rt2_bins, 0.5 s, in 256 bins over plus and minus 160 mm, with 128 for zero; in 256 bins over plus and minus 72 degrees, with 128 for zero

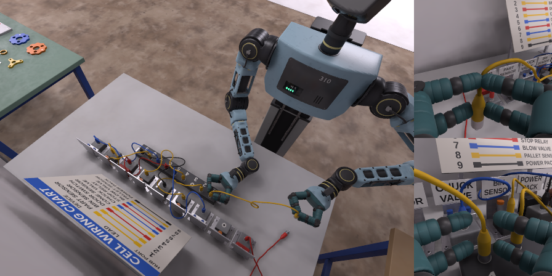R 531 -127 69, 92 -38 -1, -38 -92 0, 19, tips 19 -18 108, 19 17 109, -19 18 108, -19 -18 108. L 486 157 210, 89 -43 -18, -43 -90 0, 0, tips 19 5 107, 19 -7 109, -19 -17 107, -19 7 108. Base. Camera 806 -30 930, -49 -24 -84, -52 85 6

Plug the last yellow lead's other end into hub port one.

0 116 133 130 128 128 128 195 128 128 129 128 126 129 128 128 129 128 129 129 128 128 128 128 128 128 255 128 128 128 128 128 128 128 128 128 128 128 128 128 128 128
